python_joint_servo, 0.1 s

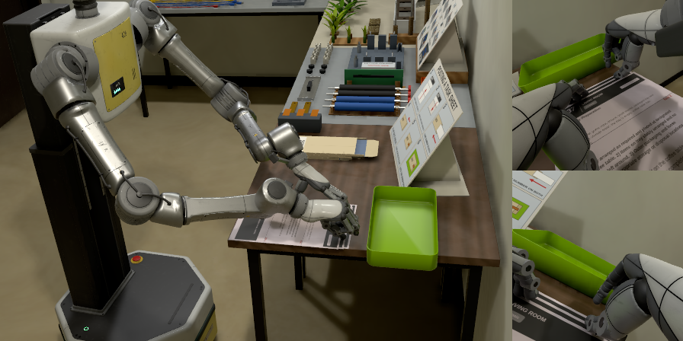R joints 36 29 -47 69 -5 -27 70, 817 -184 24, 42 19 -89, 90 3 43, 9, tips 16 34 134, 17 70 135, 7 47 81, -11 43 71. L joints 43 11 -54 75 20 -55 64, 697 -84 -1, -5 -34 -94, -99 12 1, 104, tips 6 39 114, 25 -143 112, 7 -143 112, -11 -144 107. Torso joints 712. Base. Camera 1047 -1528 1000, -29 82 -49, 95 29 -7
right.servo_j([0.636, 0.502, -0.813, 1.199, -0.088, -0.479, 1.218])
right.gripper.move(0.009)
right.move_thumb(0.016, 0.034, 0.134)
right.move_index(0.017, 0.070, 0.135)
right.move_middle(0.007, 0.047, 0.081)
right.move_ring(-0.011, 0.043, 0.071)
left.servo_j([0.744, 0.187, -0.935, 1.317, 0.344, -0.960, 1.117])
left.gripper.move(0.104)
left.move_thumb(0.006, 0.039, 0.114)
left.move_index(0.025, -0.143, 0.112)
left.move_middle(0.007, -0.143, 0.112)
left.move_ring(-0.011, -0.144, 0.107)
torso.move(0.712)
base.move(0.000, 0.000, 0.000)

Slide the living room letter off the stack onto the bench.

right.servo_j([0.636, 0.497, -0.812, 1.190, -0.092, -0.474, 1.218])
right.gripper.move(0.014)
right.move_thumb(0.015, 0.028, 0.135)
right.move_index(0.016, 0.070, 0.136)
right.move_middle(0.007, 0.047, 0.080)
right.move_ring(-0.011, 0.043, 0.072)
left.servo_j([0.700, 0.237, -0.926, 1.396, 0.344, -0.977, 1.110])
left.move_thumb(0.006, 0.039, 0.115)
left.move_ring(-0.011, -0.143, 0.108)
